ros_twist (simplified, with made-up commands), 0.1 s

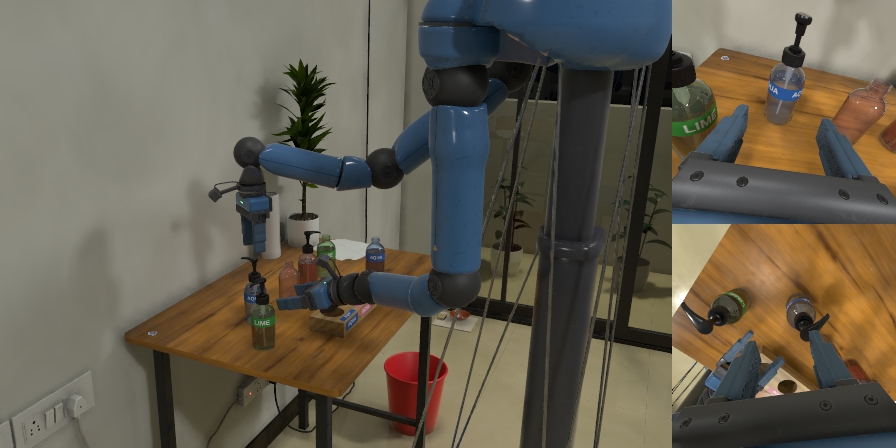R 595 77 973, -1 0 -100, 81 -58 -1, 56. L 508 52 840, 95 -3 -30, -2 -100 4, 78. Base. Camera -238 1370 1500, 41 -86 -30, -90 -43 1

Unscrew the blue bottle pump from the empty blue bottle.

right_twist: {linear: {x: 0.049, y: -0.078, z: -0.042}, angular: {x: -0.03, y: -0.05, z: -0.50}}
right_gripper: {position: 0.056}
left_twist: {linear: {x: 0.124, y: -0.008, z: 0.003}, angular: {x: 0.09, y: -0.02, z: 0.01}}
left_gripper: {position: 0.078}
cmd_vel: {linear: {x: 0.000, y: 0.000}, angular: {z: 0.00}}
